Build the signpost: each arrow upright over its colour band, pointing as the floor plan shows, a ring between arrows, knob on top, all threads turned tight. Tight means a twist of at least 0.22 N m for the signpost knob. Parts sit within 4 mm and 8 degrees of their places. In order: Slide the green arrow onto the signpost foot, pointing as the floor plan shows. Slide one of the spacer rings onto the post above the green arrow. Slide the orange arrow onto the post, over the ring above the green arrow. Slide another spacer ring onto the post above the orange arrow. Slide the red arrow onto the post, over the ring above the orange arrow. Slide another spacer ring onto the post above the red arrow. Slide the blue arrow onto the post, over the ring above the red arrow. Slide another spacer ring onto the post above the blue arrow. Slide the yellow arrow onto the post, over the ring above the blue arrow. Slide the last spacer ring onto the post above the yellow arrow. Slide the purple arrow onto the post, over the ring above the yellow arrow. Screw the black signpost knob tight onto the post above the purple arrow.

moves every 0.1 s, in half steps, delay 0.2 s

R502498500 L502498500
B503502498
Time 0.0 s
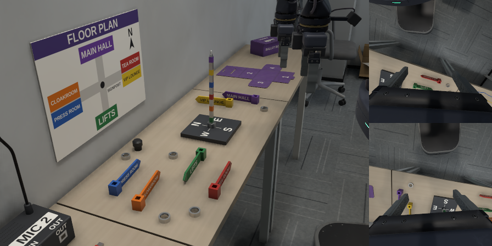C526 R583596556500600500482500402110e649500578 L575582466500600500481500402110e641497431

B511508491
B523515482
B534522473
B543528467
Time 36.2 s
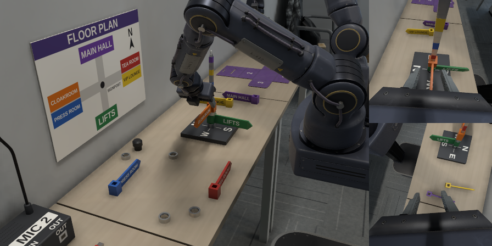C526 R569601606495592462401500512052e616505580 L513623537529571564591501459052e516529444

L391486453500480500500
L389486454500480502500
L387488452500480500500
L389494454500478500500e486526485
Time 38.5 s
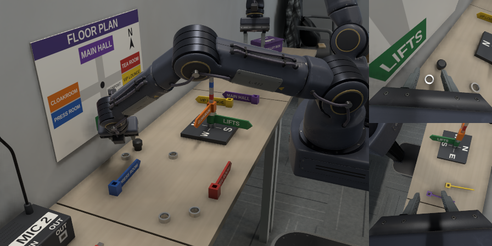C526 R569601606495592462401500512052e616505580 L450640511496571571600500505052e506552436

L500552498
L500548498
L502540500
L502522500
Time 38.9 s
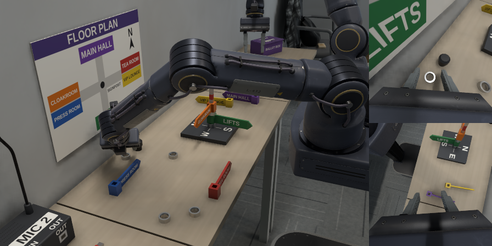C526 R569601606495592462401500512052e616505580 L449651511497571571600499505052e504560437

hold
hold
L502498500500500502460
L502498500500500502460
L502498500500500500460
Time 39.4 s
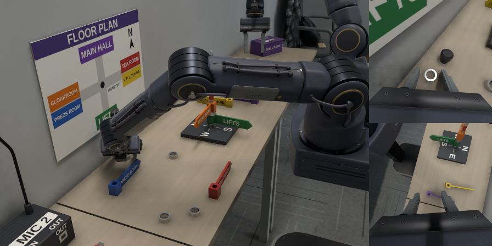C526 R569601606495592462401500512052e616505580 L449654511496571571600500506052e504563437

hold
hold
L502500500500500500464
hold
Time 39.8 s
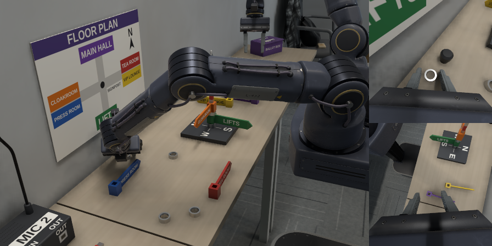C526 R569601606495592462401500512052e616505580 L450654511496571571600500506030e504563437

hold
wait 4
L502472500
L504442501500502500500
L516408508500506500500
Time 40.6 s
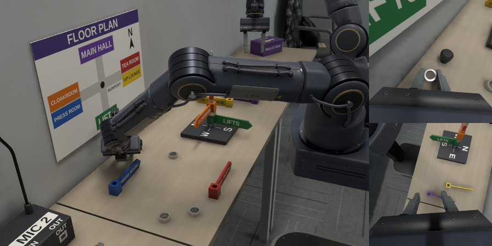C526 R568602606495592462401500512052e616505580 L450652511496571571600500506028e504561437

L533396515500512500500e522426497
L548390525500520500500e525426500
L557396531500524500500e526432506
L562396534500526500500e528434512
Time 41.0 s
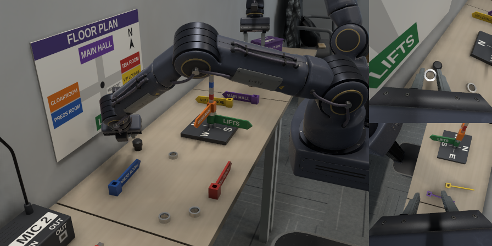C526 R569601606495592462401500512052e616505580 L455632514502571571600500498028e508546436

L564398533500526500500e530440511
L564396533500526500500
L564398531500526500500
L564400531500526500500
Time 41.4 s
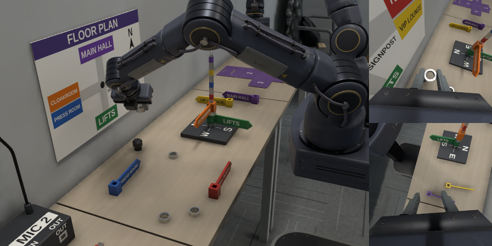C526 R569601606495592462401500512052e616505580 L468611521514571569598501479028e515532438

L564402533501526498500
L569404536501528498500
L574410539500528500500
L583420543500528500500
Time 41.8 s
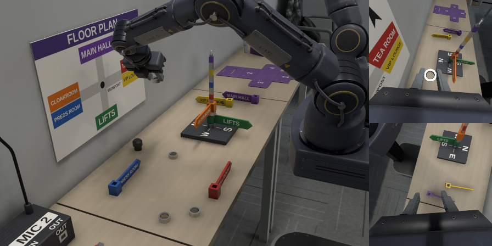C526 R569601606495592462401500512052e616505580 L482590528528571565592500461028e521523441

L590432546500528500500
L599452551500530500500
L604470554500530500500
L607490556502528500500e503496530
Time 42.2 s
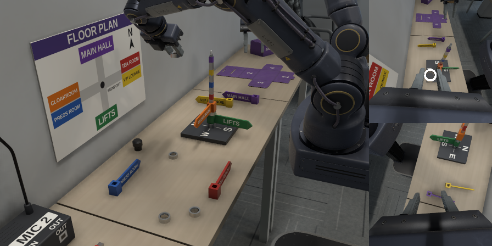C526 R569601606495592462401500512052e616505580 L499576538540571558582500443028e527517446

L600502553502524500500e500502531
L585506545500520500500
L561504530500514500500
L533502515
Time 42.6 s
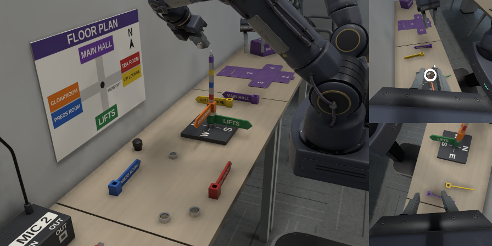C526 R569602606495592462401500512052e616505580 L520576549550571550571500429028e528516453

hold
hold
hold
hold
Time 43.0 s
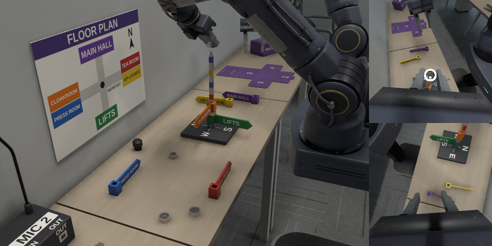C526 R569601606495592462401500512052e616505580 L524576551551571549569500427028e528516454

hold
hold
L501498496
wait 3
L501516498
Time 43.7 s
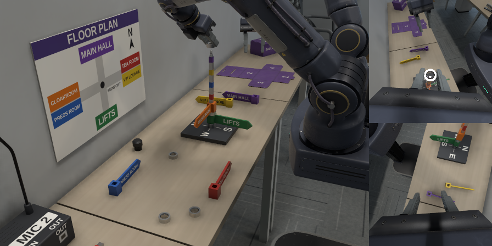C526 R569601606495592462401500512052e616505580 L524576551551571549569500427028e528516454

L501534498
L501546498
L501546498
L502552500
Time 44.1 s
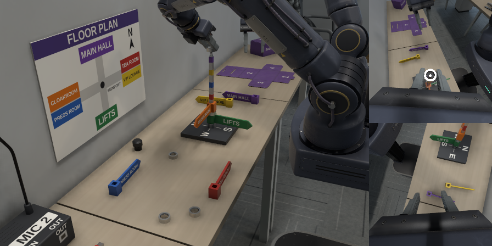C526 R569602606495592462401500512052e616505580 L524582551551571549569500427028e526518455

L501562498
L501580498
L500594498
L501598498e463550516
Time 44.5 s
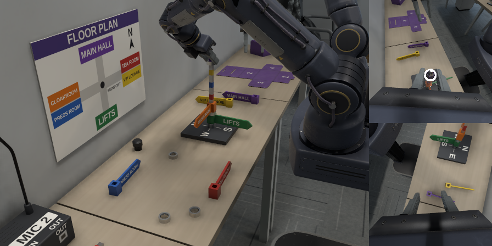C526 R569601606495592462401500512052e616505580 L524596551551571549568500427028e522522456

L501596498500500500500
L501588498
L501580498
L501560498
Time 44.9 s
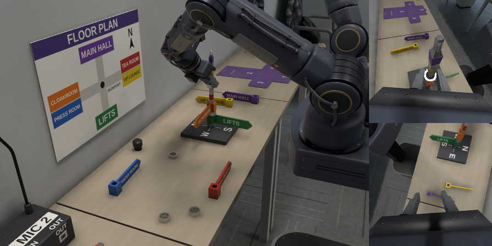C526 R569602606495592462401500512052e616505580 L524616551552571548568500427028e515533460

L501542498
L500522498
L500510498500500500524
hold
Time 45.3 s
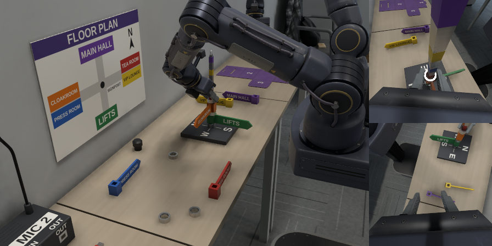C526 R569602606495592462401500512052e616505580 L524626551552571549568500427028e512538462

hold
hold
hold
hold
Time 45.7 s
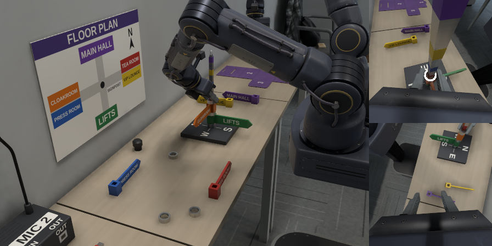C526 R569602606495592462401500512052e616505580 L524626551552570548568500427039e512539462

hold
hold
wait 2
L485482483
L466462463
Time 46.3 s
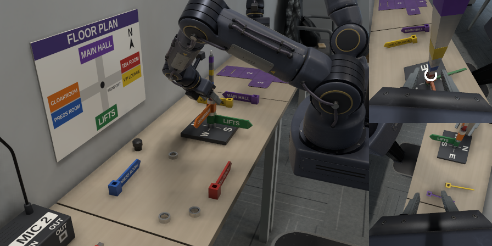C526 R569601606495592462401500512052e616505580 L524626551552571548568500427052e512539462

L450446438
L451448420500496500500
L468474399500492500500
L489504383500488500500e516476407
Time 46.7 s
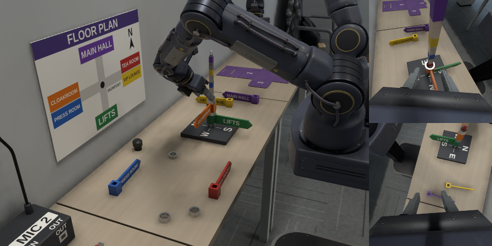C526 R569602606495592462401500512052e616505580 L515617540551571549569500428052e514533452

L504522375500484500500e519482402
L508526374500484500500e526482407
L511526380500484500500e530484416
L509528378500484500500e534488421
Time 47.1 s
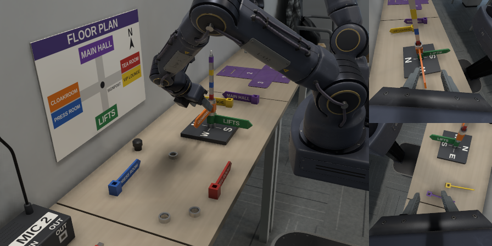C526 R569601606495592462401500512052e616505580 L514620515545571554577500436052e519527432

L510528376500484500500e536490423
L509528380500484498500e536494431
L508532376498484499500e537498433
L509536378498484500500e534502440
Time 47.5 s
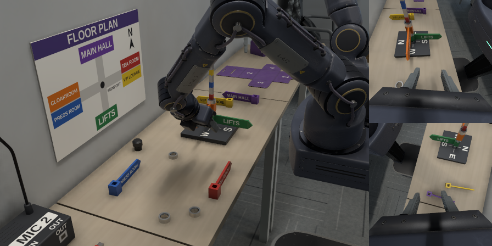C526 R569601606495592462401500512052e616505580 L516626490539570560584500445052e527525416

R502498500 L510538384500486500500
L510542390500486500500
L508538407500488500500
L504528435500490500500
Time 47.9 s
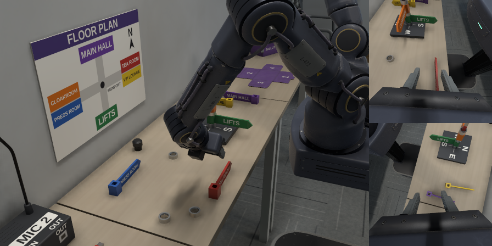C526 R569601606495592462401500512052e616505580 L517634465532570564589500455052e533527404

L503516464
hold
hold
L500498500498500500500
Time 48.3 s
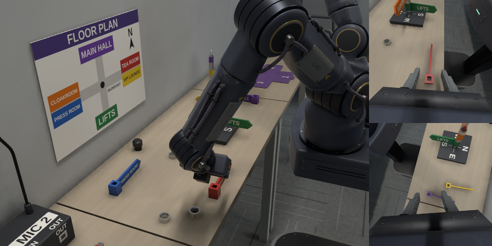C526 R569601606495592462401500512052e616505580 L518638456529570565591500459052e535529400

L502502500
L502518500
L502536501
L500548500
